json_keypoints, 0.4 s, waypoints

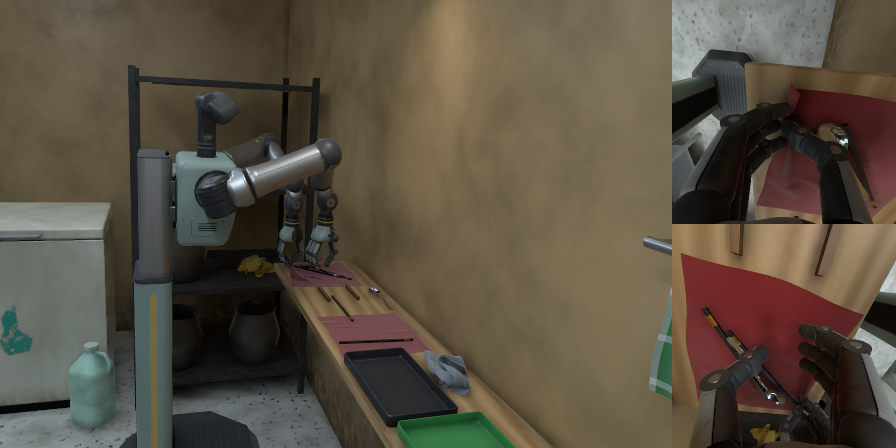R 472 32 67, -4 -1 -100, -95 -30 4, 33, tips 0 -26 145, 23 25 147, 0 25 146, -23 25 146. L 390 199 24, -3 -1 -100, 100 1 -3, 0, tips 0 6 143, 23 -2 144, 0 -11 147, -23 -2 144. Base. Camera -91 -1903 691, 29 93 -23, 96 -29 6
{"right": {"points": [477.2, 33.2, 186.9, 497.3, 39.7, 65.9, 446.6, 24.0, 68.2], "thumb": [0.0, -26.2, 144.9], "index": [23.0, 24.8, 146.5], "middle": [0.0, 24.6, 146.4], "ring": [-23.0, 24.9, 146.4]}, "left": {"points": [393.7, 200.1, 143.9, 400.4, 199.5, 23.7, 380.4, 199.2, 24.2], "thumb": [0.0, 5.5, 143.0], "index": [23.0, -2.0, 143.7], "middle": [0.0, -10.9, 146.9], "ring": [-23.0, -2.2, 143.6]}, "base": [0.0, 0.0, 0.000]}

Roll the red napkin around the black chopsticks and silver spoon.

{"right": {"points": [532.7, 58.8, 179.8, 554.6, 73.1, 58.6, 501.4, 41.4, 61.2], "thumb": [0.0, -30.9, 145.0], "index": [23.0, 29.5, 146.6], "middle": [0.0, 29.3, 146.4], "ring": [-23.0, 29.7, 146.4]}, "left": {"points": [393.6, 200.4, 143.8, 400.3, 199.9, 23.6, 380.3, 199.6, 24.2], "thumb": [0.0, -1.7, 139.7], "index": [23.0, -1.8, 143.6], "middle": [0.0, -2.6, 144.1], "ring": [-23.0, -1.9, 143.6]}}
